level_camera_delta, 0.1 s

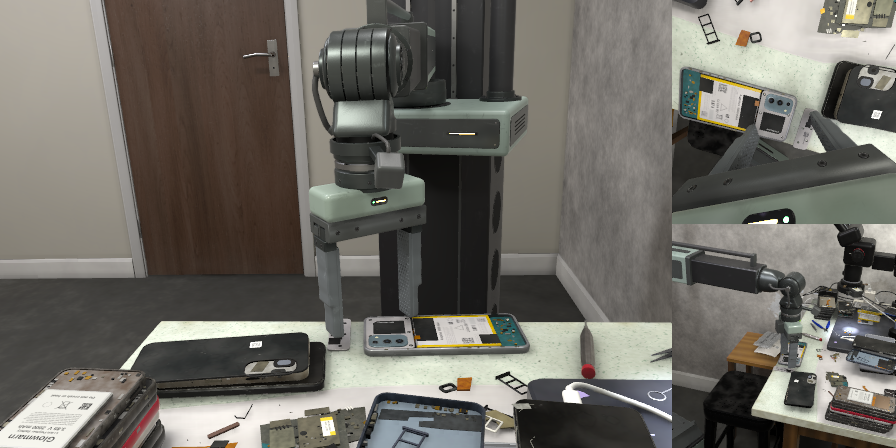R 25 274 562, 1 100 0, -90 0 -43, 79. Camera 303, -2 29 96, 100 5 0

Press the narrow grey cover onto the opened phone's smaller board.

R489500502500465500500
